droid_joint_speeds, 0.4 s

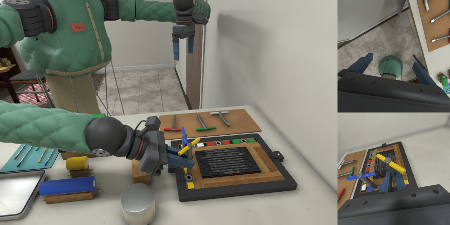R joints 74 61 -88 92 -76 18 -25, 939 -359 60, 68 56 -47, 63 -78 0, 12. L joints 81 39 -74 116 -92 102 -104, 672 89 186, 0 0 -100, 0 -100 0, 110. Torso joints 616. Camera 1120 -696 432, -49 71 -52, 83 55 -4

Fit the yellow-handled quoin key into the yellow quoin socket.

[0.00, -0.01, -0.02, -0.01, -0.04, -0.03, 0.05, 1.00, 0.00, 0.00, 0.00, 0.00, 0.00, 0.00, 0.00, 0.00, 0.000]
